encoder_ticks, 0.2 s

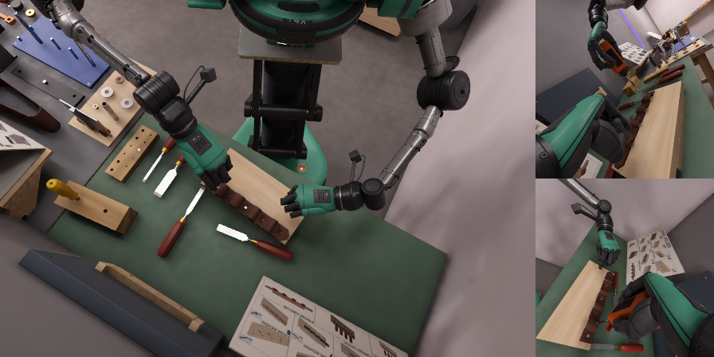R joints 86 76 -87 129 84 -50 6, 402 -159 1053, 1 2 -100, 66 75 2, 29, tips 15 17 124, 22 57 124, 3 66 125, -13 62 121, -28 84 110. L joints 35 38 -49 91 110 -52 -72, 441 15 928, 3 -50 -87, -6 87 -50, 0, tips 21 -44 81, 18 -48 125, 6 -44 74, -10 -40 66, -22 -39 60. Torso joints 342. Base. Camera 663 -55 1732, -33 2 -94, -5 100 4
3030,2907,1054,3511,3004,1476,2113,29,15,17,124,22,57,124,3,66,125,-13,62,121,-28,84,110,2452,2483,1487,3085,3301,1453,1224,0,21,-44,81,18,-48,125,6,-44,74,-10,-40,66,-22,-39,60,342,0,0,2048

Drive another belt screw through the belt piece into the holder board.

3017,2852,1042,3502,2942,1487,2176,15,13,55,111,21,49,121,5,45,114,-12,54,118,-28,84,110,2450,2483,1487,3085,3300,1454,1224,0,21,-44,81,17,-48,124,6,-44,74,-9,-40,66,-22,-39,60,343,0,0,2048
